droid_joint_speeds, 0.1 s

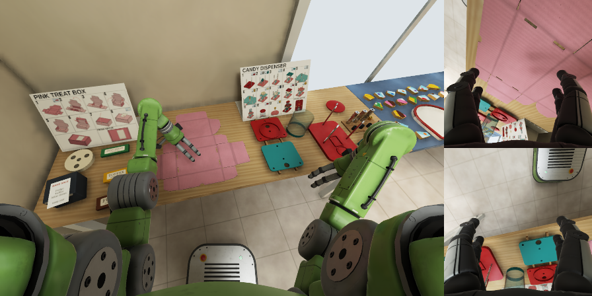R joints 37 -35 95 58 105 165 -22, 363 -412 1028, 0 0 -100, 0 100 0, 126, tips 18 -74 147, 18 74 147, -18 74 147, -18 -74 147. L joints 8 2 78 16 66 -125 -98, 553 165 956, -4 -38 -92, 72 63 -29, 126, tips 18 74 147, 18 -74 147, -18 -74 147, -18 74 147. Torso joints 771. Base. Head 0 55. Camera 105 0 1607, 57 0 -82, 0 -100 0

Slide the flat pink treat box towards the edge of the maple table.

[0.00, 0.00, 0.00, 0.00, 0.00, 0.00, 0.00, 0.00, 0.000, 0.000, 0.000, 0.000, 0.000, 0.000, 0.000, 0.000, 0.000, 0.000, 0.000, 0.000, 0.17, 0.10, 0.08, -0.12, -0.07, -0.61, -0.32, 0.00, 0.000, 0.000, 0.000, 0.000, 0.000, 0.000, 0.000, 0.000, 0.000, 0.000, 0.000, 0.000, 0.000, 0.000, 0.000, 0.00, 0.00, 0.00]
